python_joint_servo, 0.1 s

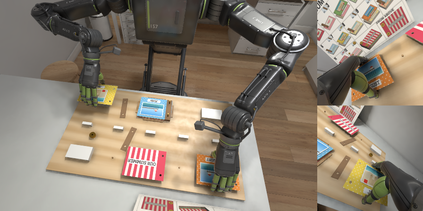R joints 58 71 -65 140 46 -81 70, 386 -246 74, -2 1 -100, 100 -5 -2, 96, tips 8 -2 125, 22 116 120, 4 112 125, -13 115 119, -28 110 98. L joints 93 41 -111 79 65 -47 56, 630 249 28, -2 -1 -100, -100 -4 2, 96, tips 9 2 125, 22 -116 120, 5 -113 124, -14 -116 119, -28 -112 96. Torso joints 332. Base. Camera 777 59 636, -54 -6 -84, -14 99 2
right.servo_j([1.012, 1.247, -1.128, 2.436, 0.805, -1.406, 1.224])
right.gripper.move(0.096)
right.move_thumb(0.008, -0.002, 0.125)
right.move_index(0.022, 0.116, 0.120)
right.move_middle(0.004, 0.112, 0.125)
right.move_ring(-0.013, 0.115, 0.119)
right.move_little(-0.028, 0.110, 0.098)
left.servo_j([1.618, 0.713, -1.931, 1.378, 1.141, -0.812, 0.971])
left.gripper.move(0.096)
left.move_thumb(0.009, 0.002, 0.125)
left.move_index(0.022, -0.116, 0.120)
left.move_middle(0.005, -0.113, 0.124)
left.move_ring(-0.014, -0.116, 0.119)
left.move_little(-0.028, -0.112, 0.096)
torso.move(0.332)
base.move(0.000, 0.000, 0.000)

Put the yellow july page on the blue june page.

right.servo_j([1.058, 1.096, -1.123, 2.446, 0.806, -1.562, 1.286])
right.gripper.move(0.086)
right.move_thumb(0.008, 0.006, 0.126)
right.move_index(0.021, 0.112, 0.122)
right.move_middle(0.004, 0.111, 0.125)
right.move_ring(-0.013, 0.113, 0.119)
right.move_little(-0.028, 0.112, 0.096)
left.servo_j([1.617, 0.713, -1.931, 1.377, 1.141, -0.811, 0.971])
left.gripper.move(0.086)
left.move_thumb(0.009, -0.007, 0.126)
left.move_index(0.021, -0.112, 0.122)
left.move_middle(0.005, -0.110, 0.125)
left.move_ring(-0.014, -0.114, 0.119)
